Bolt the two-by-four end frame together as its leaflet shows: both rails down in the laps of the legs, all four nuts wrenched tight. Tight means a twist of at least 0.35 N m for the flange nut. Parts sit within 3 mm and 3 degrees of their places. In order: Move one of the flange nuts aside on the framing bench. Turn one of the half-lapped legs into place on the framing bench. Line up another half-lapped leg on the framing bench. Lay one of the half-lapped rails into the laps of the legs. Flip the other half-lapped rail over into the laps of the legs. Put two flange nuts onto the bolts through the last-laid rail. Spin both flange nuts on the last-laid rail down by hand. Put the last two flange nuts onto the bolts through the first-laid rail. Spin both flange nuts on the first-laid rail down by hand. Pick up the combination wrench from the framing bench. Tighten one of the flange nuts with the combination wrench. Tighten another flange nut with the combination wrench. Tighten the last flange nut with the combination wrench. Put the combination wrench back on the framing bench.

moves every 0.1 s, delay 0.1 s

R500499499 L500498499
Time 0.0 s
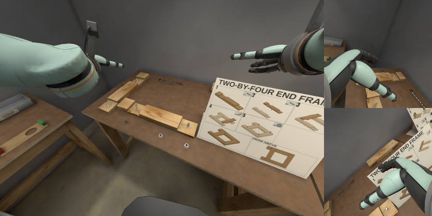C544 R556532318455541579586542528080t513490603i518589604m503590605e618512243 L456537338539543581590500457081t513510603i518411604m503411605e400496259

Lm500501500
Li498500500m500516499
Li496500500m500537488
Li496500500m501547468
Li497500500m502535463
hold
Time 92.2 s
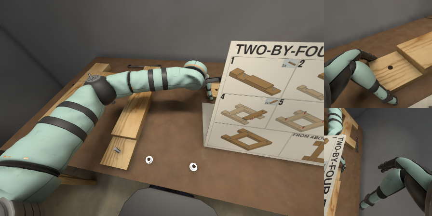C552 R585504312509594533430482569080t513490603i518589604m503590605e621519239 L551590338552585492484500401081t513515601i518408603m504407604e450555306

hold
Lt500498501m499504501
hold
Lt500499500
hold
Lt500490503i500507502m499501500
Lt500491503
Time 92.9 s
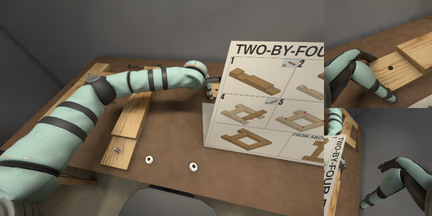C552 R585504312509594533430482569080t513490603i518589604m503590605e621519239 L551590338552585492484501401081t513513602i518409603m504410604e450555306

hold
hold
hold
L497501500
L493501502500501500500
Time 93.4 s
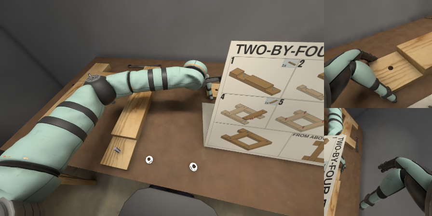C552 R585504312509594533430482569080t513490603i518589604m503590605e621519239 L551590338552585492484500401081t513512603i518410604m504410604e450555306

L486501506500502500500
L479501510500502500500
L472501514499503500500t496491502i498504501
L467501517499504500500
L466501519500504500500
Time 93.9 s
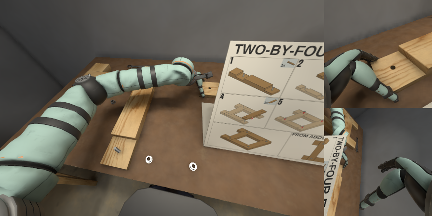C552 R585504312509594533430482569080t513490603i518589604m503590605e621519240 L541590343552585489479500402081t515512603i519411604m504411604e442556306

L465501519500504501500
L465500519500504501500
L464500519500504500500
L464500519500504500500t497490503
L464500519499504500500t497489503i498505502m500501501e481497496
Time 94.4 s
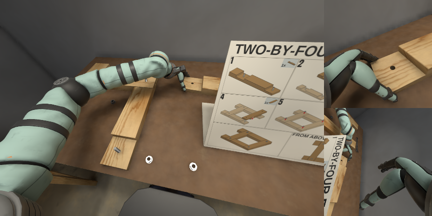C552 R585504312509594533430482569080t513490603i518589604m503590605e621519239 L523590353551585485471501404081t514512603i519411604m503411604e428556305

L465500519499504500500t497487503
L466500518500503500500
L470500516500503500500t496487503i498508502m500503500
L476500512i499510503m500504500
L483500508501502501500t497487502i499511503m500505500
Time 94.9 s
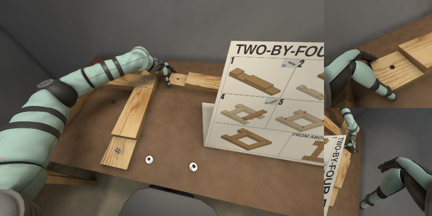C552 R585504312509594533430482569080t513490603i518589604m503590605e621519239 L507590362550585481465500406081t514510603i518410604m503410605e419555303

L489501505t497485503i499511503
L494501502t496483503i499512503
L496500500500500500500
Lt496481503i499513503m501505501
Lt496480503m501506501
L499499499t496479503i499514503
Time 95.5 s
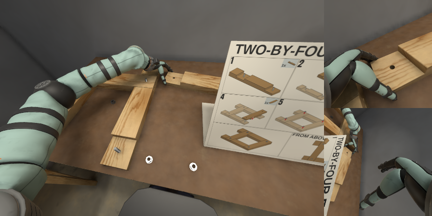C552 R585504312509594533430482569080t513490603i518589604m503590605e621519239 L504590364549585481464500407081t514509604i519411604m504411605e417555302

Lt496478503i498515504m500507501
Lt496477503i498516504
Lt496476503i499517504m500508501
Lt496475503i499518504
Li499517504
Lt498488502i499508502m500504500
Lt501500500i500499500m500499500
Lt500501500i500499500
Lt500501500i500498499m500498500
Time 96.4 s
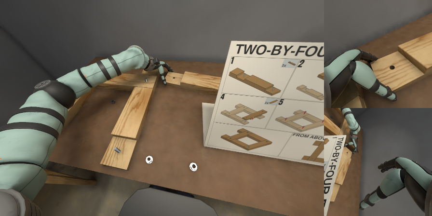C552 R585504312509594533430482569080t513490603i518589604m503590605e621519239 L504590364549585481464500407081t513510603i518410604m503411605e417555302

Lt499501500i500498499m500498499
Lt499502499i500497498m500496498
Lt499508495i500492495m500491495
Lt499513491i499488491m500487492
Lt500510494i499491494m500491495
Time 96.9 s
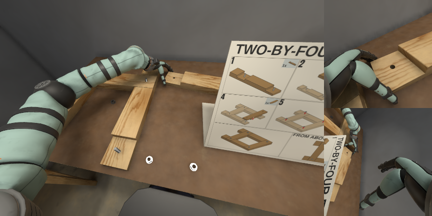C552 R585504312509594533430482569080t513490603i518589604m503590605e621519239 L504590364549585481464500407081t513516601i518406601m503406603e417555302

Lt498504497i500496497m500496497
Lt500500499
hold
Lt501500500
hold
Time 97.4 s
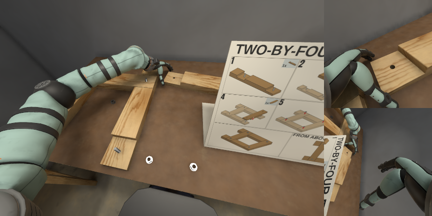C552 R585504312509594533430482569080t513490603i518589604m503590605e621519239 L504590364549585481463500407081t513524596i518398596m503397597e417555302

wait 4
L500498498
hold
hold
Lt500501499m500499499
L499496499t500504497i500496497m500496497
L499493499
L502487498
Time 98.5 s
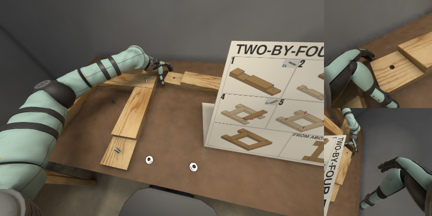C552 R585504312509594533430482569080t513490603i518589604m503590605e621519239 L504590364549585481464500407081t513525595i518397595m503396596e417555302

L507481496500500501500
L514478492501500503500
L522478489502500504500
L530482486502500505500
L536487483502500506500
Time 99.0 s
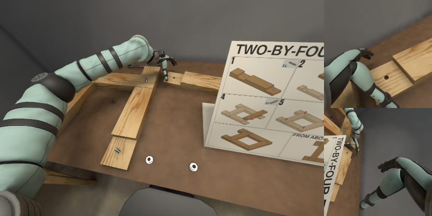C552 R585504312509594533430482569080t513490603i518589604m503590605e621519239 L510581361546587482464500407081t513527593i518394593m503393594e421549304

L539492482503500507500
L540495482503500507500
L540497482503499507500
L538498482503499506500
L532498484502500505500
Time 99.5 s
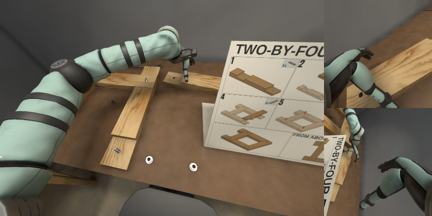C552 R585504312509594533430482569080t513490603i518589604m503590605e621519239 L529577354535592486464500407081t513527593i518394593m503393594e439543306

L525498488502500504500
L517499491502500503500
L509499494501500502500
L503498497
L500498498
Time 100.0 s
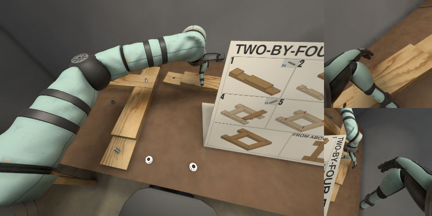C552 R585504312509594533430482569080t513490603i518589604m503590605e621519239 L544578347527596489465500406081t513527593i518394593m503393594e452540306

hold
hold
L500501499
L501505499
L502510498
L503514497
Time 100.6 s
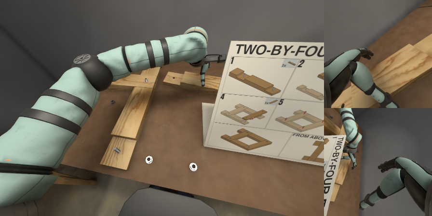C552 R585504312509594533430482569080t513490603i518589604m503590605e621519239 L545579347527596490465500406081t513527593i518394593m503393594e453541306

L503515497e505507499
L502514497
L501509498
L501505499
L500501499
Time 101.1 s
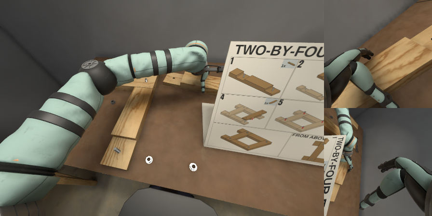C552 R585504312509594533430482569080t513490603i518589604m503590605e621519239 L547587346527596490465500406081t513527593i518394593m503393594e455545306

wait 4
L498498499
hold
L498498499
hold
hold
Lt500497502i500502502m500503502
Lt500495504i500505504m500505504
Lt500495503m500505504
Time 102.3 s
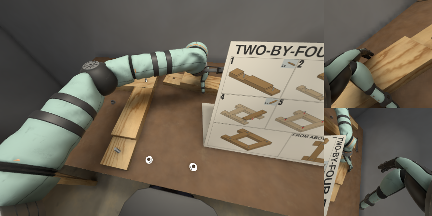C552 R585504312509594533430482569080t513490603i518589604m503590605e621519239 L547588346527596490465500406081t513527593i518394593m503394595e455545306

Lt500497502i500506504m500505504
Li500506504m500505504
Lt500499501m500505504
Lt500498501i500505503m500506503
Lt500497502i499500500m500507503
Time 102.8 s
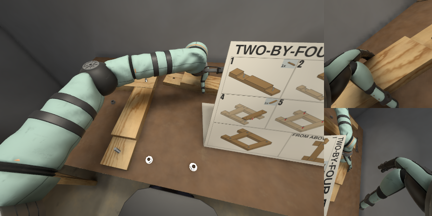C552 R585504312509594533430482569080t513490603i518589604m503590605e621519239 L547588346527596490465500406081t513522597i518402599m503402601e455545306

Lt500496502m500506503
Lt500496502m500501500
Lt500497502m500500499
Lt500497502i500501500m500500499
Lt500497502
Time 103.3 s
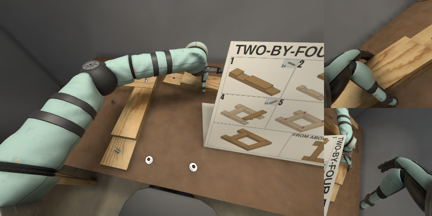C552 R585504312509594533430482569080t513490603i518589604m503590605e621519239 L547588346527596490465500406081t513517600i517402599m503405603e455545305

Lt500497502
Lt500495502i500499500
Lt500494502
Lt500494502
Lt500497501
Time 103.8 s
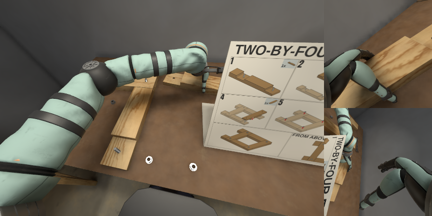C552 R585504312509594533430482569080t513490603i518589604m503590605e621519239 L547588346527596490465500406081t513511603i517401599m503405602e455545306

hold
Lt500498501i500506503m500502501
Lt500483502i500515505m500508501
Lt501467502i500523506m500513502
Lt501462500i499524506m500515502
Lt501466499i499522505m500515502
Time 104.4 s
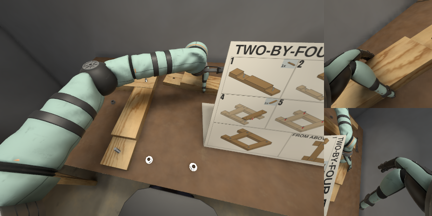C552 R585504312509594533430482569080t513490603i518589604m503590605e621519239 L547587346527596490465500406081t513503605i518406601m503406603e455545306

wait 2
L498496499
L497491500
L495483501
L493475502
L489467504
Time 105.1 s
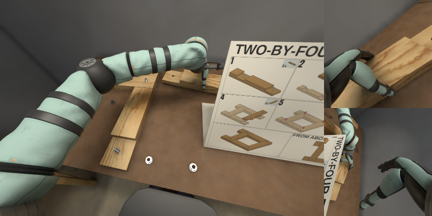C552 R585504312509594533430482569080t513490603i518589604m503590605e621519239 L546585346527596489465500406081t513503605i517406601m503406603e454543305

L483463507
L476465509500501500500
L469470511500502500500
L462475512500504500500
L456480511500506500500
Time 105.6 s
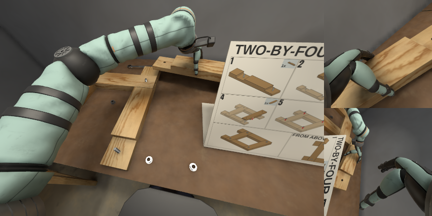C552 R585504312509594533430482569080t513490603i518589604m503590605e621519239 L536568351527596489463500407081t513503605i517406601m503406603e446536306

L452484507500509500500
L451487504500513500500
L450488501500517500500
L450489498500519500500
L452490494500521500500
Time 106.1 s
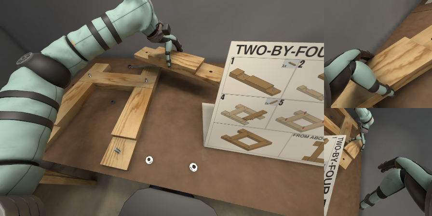C552 R585504312509594533430482569080t513490603i518589604m503590605e621519239 L510561355524596484444500417081t513503604i517406601m503406603e426537304

L454491490500523500500
L457491486500523500500
L461492483500522500500t500467500i500520505m501516502
L467494483499519500500
L474495484499516500500e490499495
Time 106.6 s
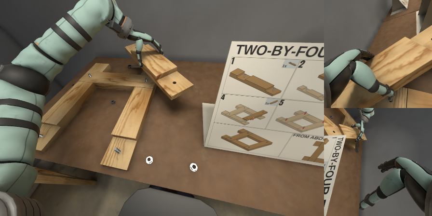C552 R585504312509594533430482569080t513490603i518589604m503590605e621519239 L484557348515596476414500450081t512503604i518406601m503406603e410540299

L482495488499512500500
L489496493499507501500
L495497496500503501500t502466499
L499498498500501500500
hold
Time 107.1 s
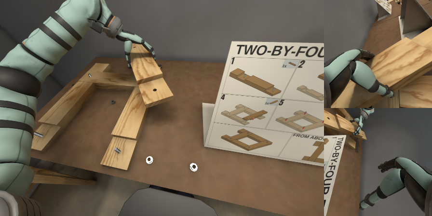C552 R585504312509594533430482569080t513490603i518589604m503590605e621519239 L477556344510596473407500464081t511503604i518406601m504406603e406540297

hold
hold
Lt503466500
L500497498
hold
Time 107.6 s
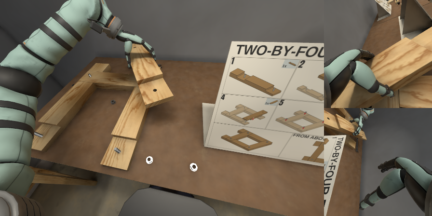C552 R585504312509594533430482569080t513490603i518589604m503590605e621519239 L477557344510596473407500464081t512503604i518406601m504406603e406540297

L500497498
hold
Lt503466499i498519504
hold
B499502500
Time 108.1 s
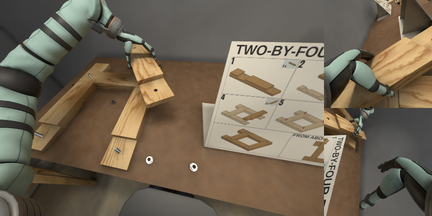C552 R585504312509594533430482569080t513490603i518589604m503590605e621519239 L477557344510596473407500464081t513503605i517406601m503406603e406540297

B495507500
B489515500
B483523500
B478530500
Lt500467499i500519505m501517502 B473537500
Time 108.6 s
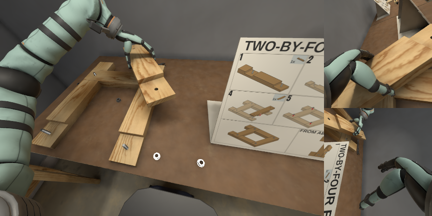C553 R585504311508594533430482569080t513490603i518589604m503590605e622519239 L476557344510596473407499464081t514503605i517406600m503406603e406540297

B470542500
B466547500
B464551500
B462553500
B461554500
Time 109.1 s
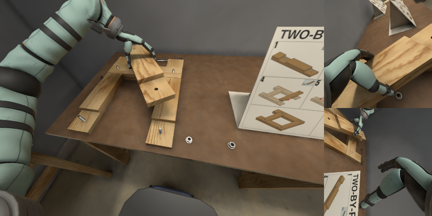C552 R585504312508594533430482569080t513490603i518589604m503590605e624519240 L477557344510596473407500464081t513503605i517406600m503406603e409540298

B461554500
B461553500
B463550501
B466547500
B470542500
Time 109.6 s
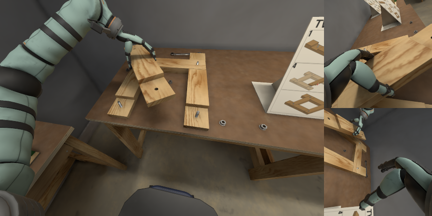C552 R585504312509594533430482569080t513490603i518589604m503590605e625519240 L477557344511596473407500464081t513503605i517406600m503406603e410540299

Lt499467499i500519505 B474536500
B478530500
B483523500
B489515500
B495507500
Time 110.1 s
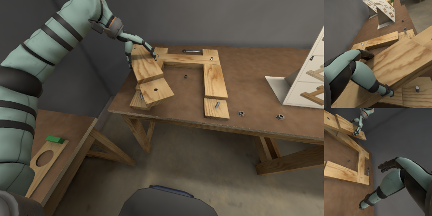C552 R586504312509594533430483569080t513490603i518589604m503590605e623520240 L478557344511596473407500464081t511503605i518406600m503406603e408540298

hold
Lt502467500m500518502
hold
hold
hold
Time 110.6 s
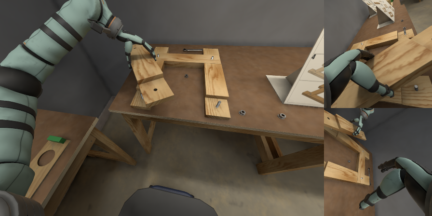C552 R585504312509594533430482569080t513490603i518589604m503590605e621519239 L477557344510596472407500464081t511503605i518406601m503406603e406540297

hold
Lt503466499i499518504
hold
hold
hold
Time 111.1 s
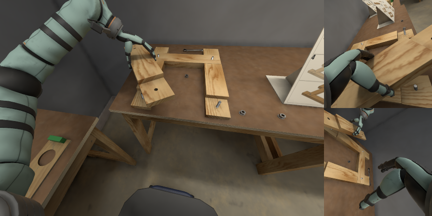C552 R585504312509594533430482569080t513490603i518589604m503590605e621519239 L477557344510596473407500464081t512503605i517406600m503406603e406540297

R499493496e499497501 L499492497e504498501
R499484495501500500500e497488499 L499482497501500500500e506492499
R499476495e496480498 L499474497e509484498
R499473495e494476499 L499471496e510480497
R500475497e494477500 L500474497e511480497
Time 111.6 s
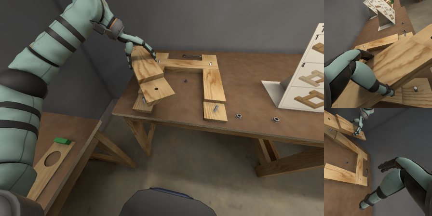C551 R586503314509594534430482569080t513490603i518589604m503590605e621521241 L478556347510596473407500464081t513503605i517406600m503406603e408543300

R500479500e495480501 L500478500e511482498
R500483502e496482500 L500483501e511484498
R500489503e498485499 L500488501e510487497
R501495502e499491500 L500494501500500500500e508493498
R500500500500500500500
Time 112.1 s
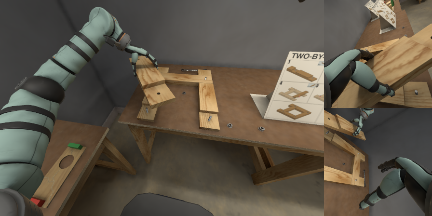C547 R588509323509594533430482569080t513490603i518589604m503590605e620524247 L480562356510596473407500464081t513503605i517406600m503406603e414548306

hold
hold
hold
Lt500467499i500518505m501518502
R499497496500500500500t500498500i500503499m500501500
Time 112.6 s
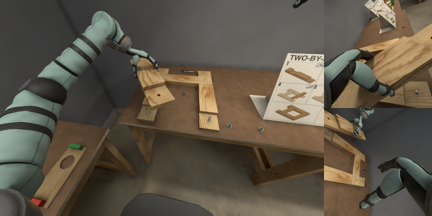C547 R588510323509594533430482569080t513490603i518589604m503590605e621524247 L480563356510596473407499464081t513503605i517406600m503406603e415548305

Rt500492496i500509495m500506497
Rt498486492i500516490m500513492
R500498499t500483489i500516489m500515490 L500497499
Rt499487489i500514488m500514489
Ri500507493m500510492
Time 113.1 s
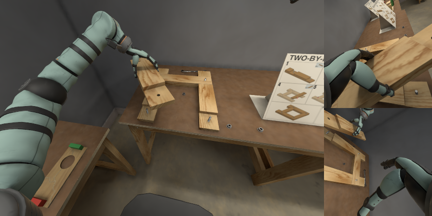C547 R588510323509594533430482569080t512477596i518601598m503601599e620524247 L480563356510596473407500464081t512503605i517405600m503406603e415548306

Ri500504494
Rt501498498
Rt501501501i500498501m500498501
R498497498500499502500i500499501m500499501 L501494498500500498500
R495496499501498504500t501508506i500494504m500496502 L503490496500500495500
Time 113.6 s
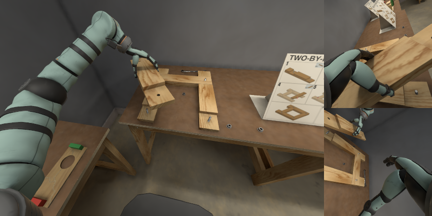C547 R588510323508594533430482569080t512470589i518608591m503610591e620524247 L480563356510596473407500464081t512503605i517405600m503406603e415548306

R491493499502496509500t500502503i500499502m500498503 L506482494500501491500
R486490499502494514500t500507505i500496503m500497502 L509475492500502487500
R482488500502492519500t500497498i500501500m500500501 L513468490499503483500
R478487501503490523500t500497498 L515462488499504479500
R476487502504489525500t500497498 L517460488499504477500
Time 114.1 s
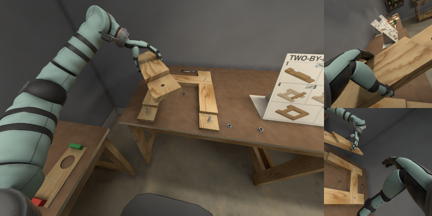C547 R581506324485592535430465562080t512475594i518605594m503607594e620527249 L485553353528592471407518467081t512503605i517406600m503406603e414549306

R475486502504489526500 L517459488499503476500
R474486502504489526500m500499500 L517459487499503476500
R473487502504489526500 L518460486499504476500e517519505
R473487502504489526500 L518460487500504476500e522520506
R473487503504488527500e482535527 L518461488499504476500t503466499i500517504e527521505
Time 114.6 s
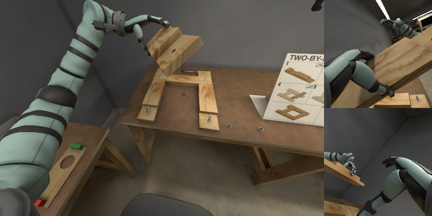C547 R564498326434567532447427543080t513472592i518606593m503607594e619538256 L497528346566567466425560473081t512503604i517406601m503406603e418555307

R473487503504488527500e476538530 L518460487499504476500e531519505
R473488502504489527500 L519461487499503476500e531516504
R472488502504489526500 L519461487499503476500e532512503
R472488502504489525500e457535529 L519461486499504476500e535510502
R474489501503490523500e454532527 L519462486499504476500e538508501
